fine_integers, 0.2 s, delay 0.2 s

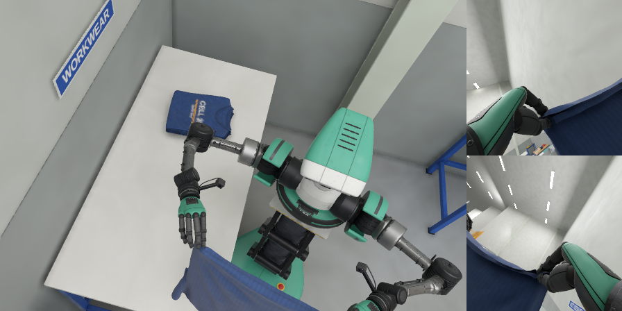R 525 -219 1566, 69 62 -37, 27 24 93, 0, tips 14 39 124, 21 48 125, 6 49 127, -13 47 122, -28 49 109. L 524 199 1557, 83 -40 -38, -35 16 -92, 0, tips 15 -37 126, 21 -52 126, 9 -52 128, -12 -47 122, -28 -49 109. Base. Camera 849 -63 2623, -50 -19 -85, -53 84 12
52520,-21852,156572,9295,20753,14128,0,1419,3892,12438,2093,4780,12482,569,4939,12652,-1258,4699,12177,-2755,4920,10903,52401,19910,155749,-11816,18680,-12499,0,1483,-3722,12565,2083,-5159,12565,898,-5235,12752,-1236,-4695,12189,-2786,-4918,10910,0,0,0

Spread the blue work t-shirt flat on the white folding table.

52625,-21614,156560,9289,20774,14107,0,1907,7075,10851,1891,3080,11643,452,3777,12032,-1259,4696,12179,-2748,4919,10904,52510,20153,155684,-11833,18675,-12507,0,1916,-7416,10786,1935,-3354,11703,542,-3890,11987,-1234,-4745,12185,-2781,-4916,10911,17,25,0
